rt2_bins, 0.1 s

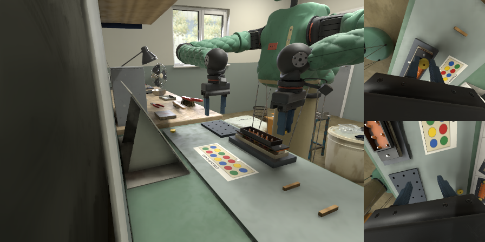R 775 129 990, 0 -1 -100, 98 -20 0, 64. L 739 409 983, 0 0 -100, 100 5 0, 26. Base. Camera 1299 707 1193, -50 -81 -30, -84 54 -3

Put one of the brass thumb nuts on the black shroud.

0 128 128 128 128 128 128 106 128 128 121 128 128 128 254 128 128 128
